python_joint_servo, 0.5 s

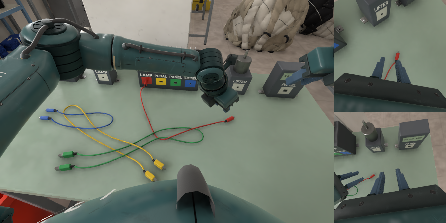R joints 58 60 -37 116 67 -93 34, 498 -295 1010, 50 7 -86, 15 -99 1, 30. L joints 92 6 -101 86 75 -54 37, 498 -125 893, 31 -39 -87, -77 -64 1, 31. Torso joints 349. Base. Head 7 48. Camera 108 10 1275, 66 8 -74, 12 -99 0
right.servo_j([1.006, 1.046, -0.649, 2.019, 1.161, -1.631, 0.585])
right.gripper.move(0.030)
left.servo_j([1.600, 0.106, -1.767, 1.502, 1.314, -0.935, 0.639])
left.gripper.move(0.031)
torso.move(0.349)
base.move(0.000, 0.000, 0.000)
head.move(0.122, 0.839)

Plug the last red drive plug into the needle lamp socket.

right.servo_j([1.005, 1.046, -0.648, 2.019, 1.161, -1.629, 0.584])
left.servo_j([1.541, 0.017, -1.780, 1.411, 1.296, -0.900, 0.578])
